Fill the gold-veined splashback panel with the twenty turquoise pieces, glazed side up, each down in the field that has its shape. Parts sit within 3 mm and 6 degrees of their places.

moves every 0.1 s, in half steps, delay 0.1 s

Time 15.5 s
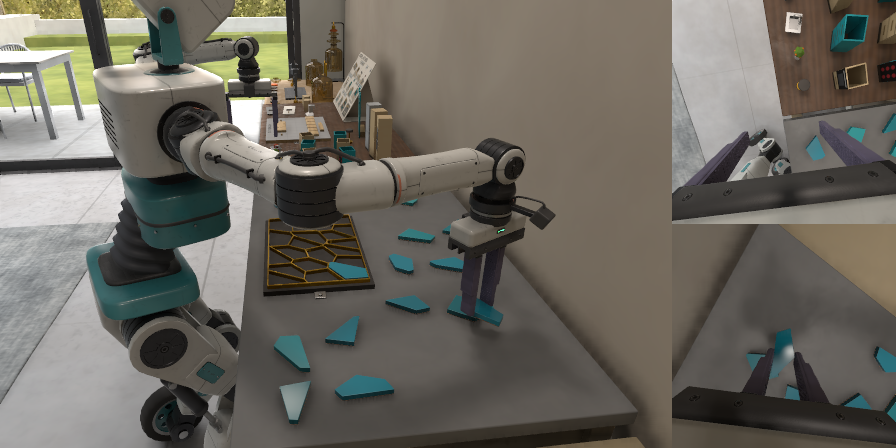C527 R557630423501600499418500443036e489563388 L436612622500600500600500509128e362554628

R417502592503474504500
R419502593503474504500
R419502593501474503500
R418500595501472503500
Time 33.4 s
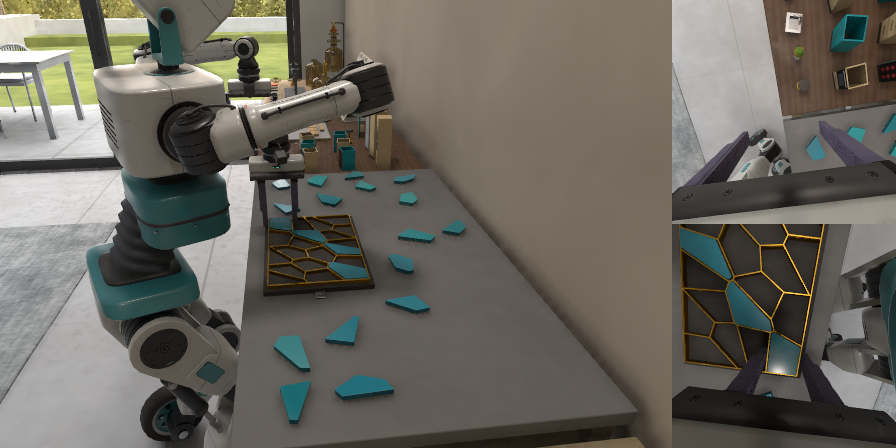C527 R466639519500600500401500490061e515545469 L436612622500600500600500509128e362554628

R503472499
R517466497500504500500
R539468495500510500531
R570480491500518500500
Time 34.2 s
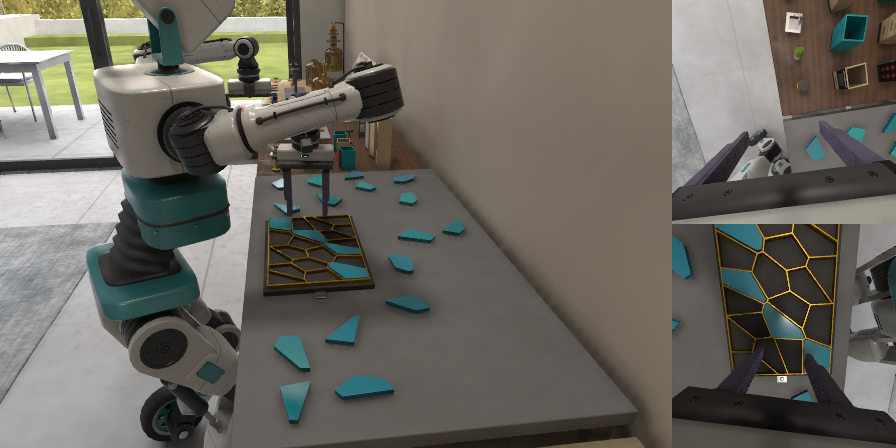C527 R490631515500600500401500512092e517544446 L436612622500600500600500509128e362554628

R619498482500532500500
R619500482501532498500
R617502481499532497500
R618500484499532497500
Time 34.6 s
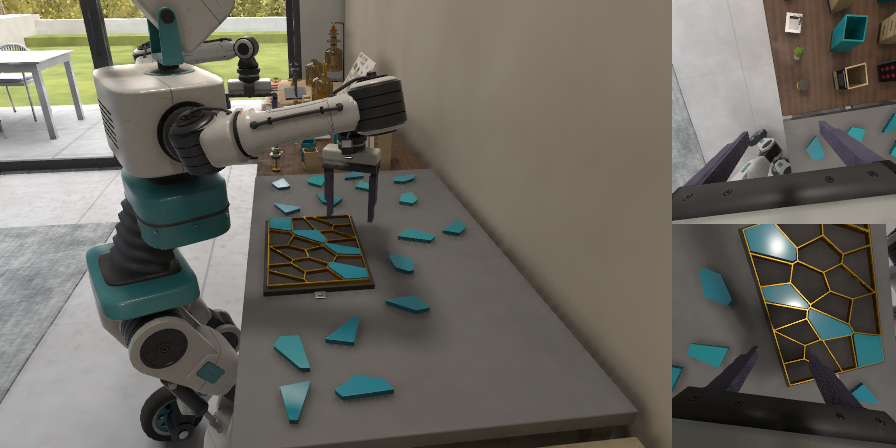C527 R513631512499600500406499534092e517546439 L436612622500600500600500509128e362554628

R616502483499530497500
R612508483499530497500
R601516486501528498500e504512513
R576524492501520498500e504510518
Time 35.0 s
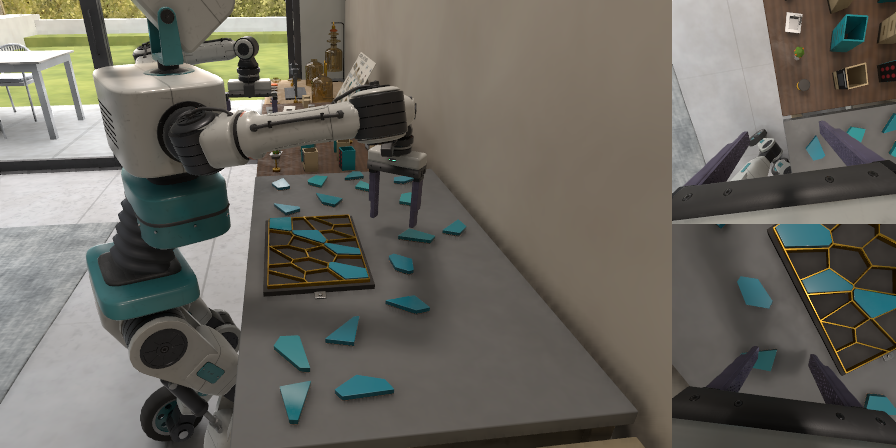C527 R541633507499600500418500558092e518550438 L436612622500600500600500509128e362554628

R550528494499512497500
R523518498499506497500
R506506501
hold
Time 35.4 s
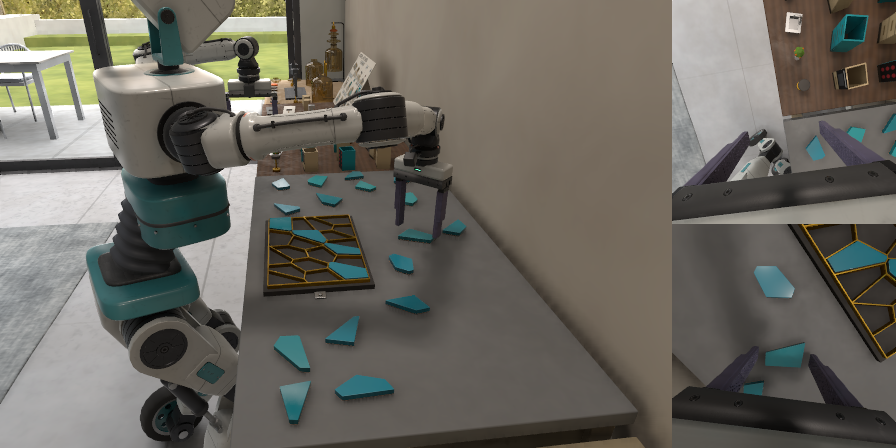C527 R551637506500600500424500564092e518552441 L436612622500600500600500509128e362554628

hold
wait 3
R499500502
hold
hold
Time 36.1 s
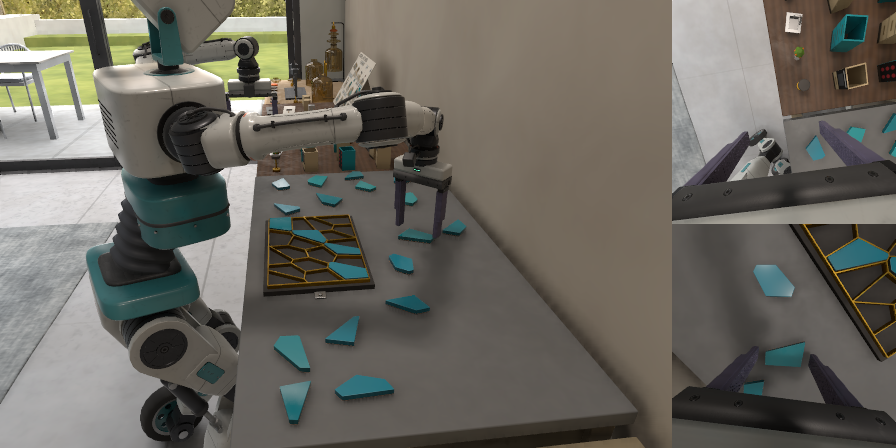C527 R551637506500600500423500564092e518552441 L436612622500600500600500509128e362554628

hold
R498508499
R498518499
R500522500
R500520500
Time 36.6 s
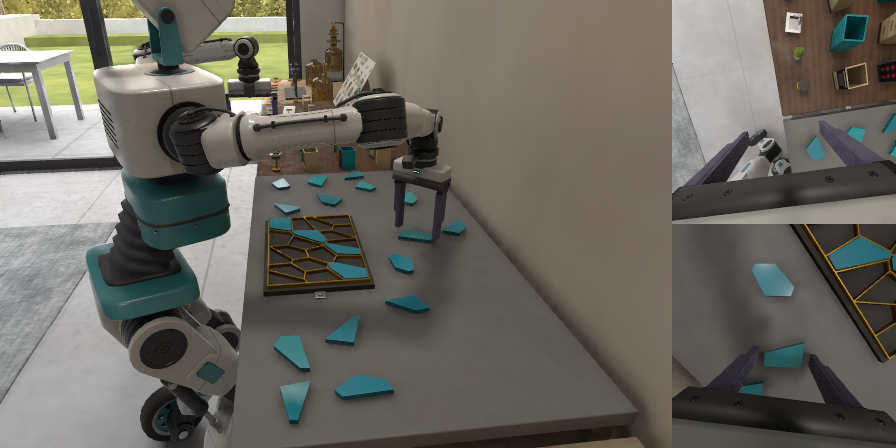C527 R550640506500600500423500564092e519553441 L436612622500600500600500509128e362554628

R500514500
R500508500500502500460
R500504500500502500460
R500500500500500500460
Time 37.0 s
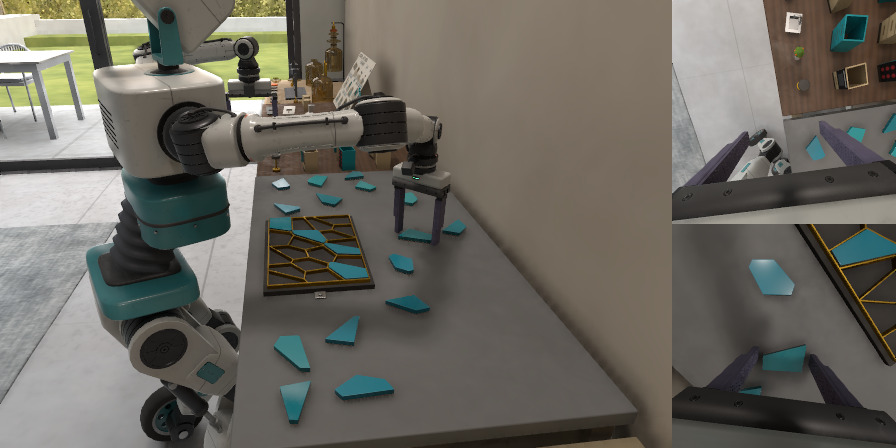C527 R550642506500600500424500565092e519554441 L436612622500600500600500509128e362554628

hold
hold
R500500500500500500460
R500498500500500500490
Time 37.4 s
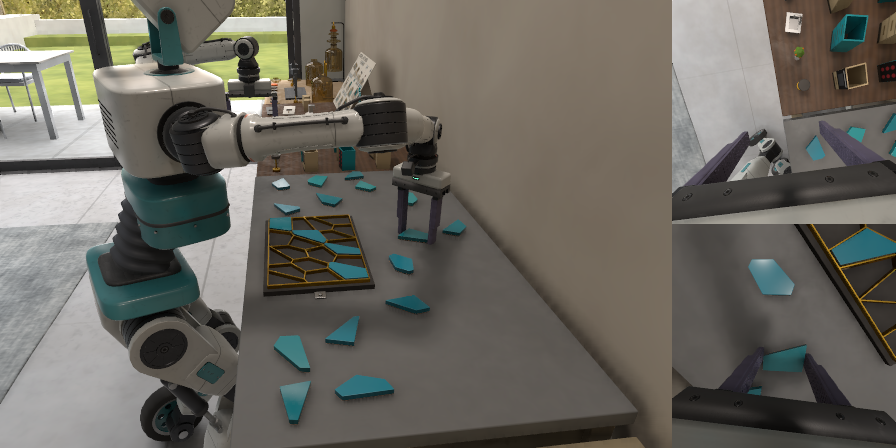C527 R550642506500600500424500565073e519554441 L436612622500600500600500509128e362554628

R500484500500500500490
R498468499500498500490
R486450502500486500500
R468440506500470500500
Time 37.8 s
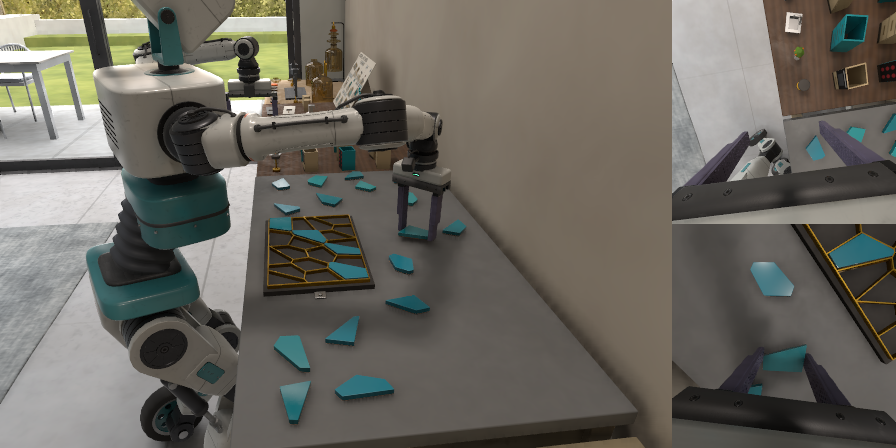C527 R550637506500600500423500563073e518552440 L436612622500600500600500509128e362554628

R444456512500448500500
R423482515499428502500
R410494517499416502500
R405498519499410502500e498488504
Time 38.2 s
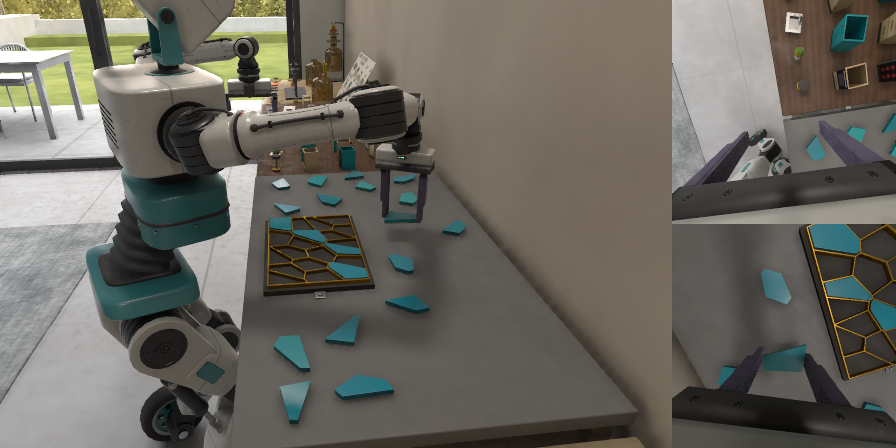C527 R536630509501600500403501523073e517549437 L436612622500600500600500509128e362554628

R402500520499408502500
R402500520501410503500
R402502520501410503500
R402500520499408502500
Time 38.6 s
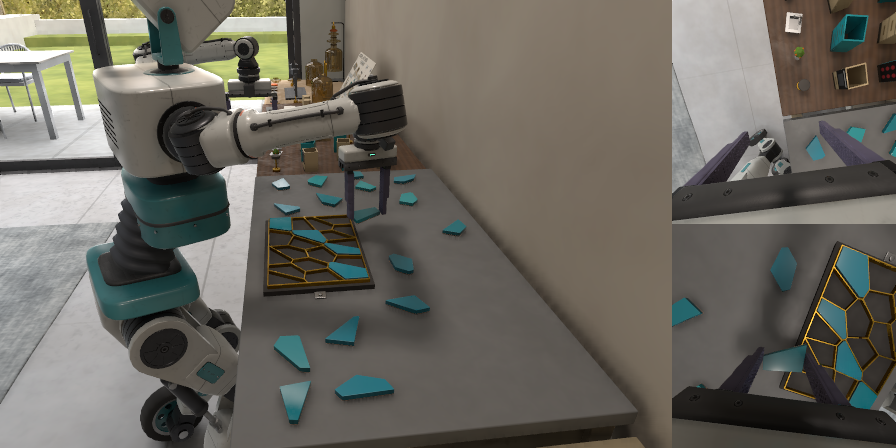C527 R514630513501600500411501454073e518547440 L436612622500600500600500509128e362554628

R402500520499408502500e502490537
R403500518499410502500
R409500516499414502500
R418504516499422502500
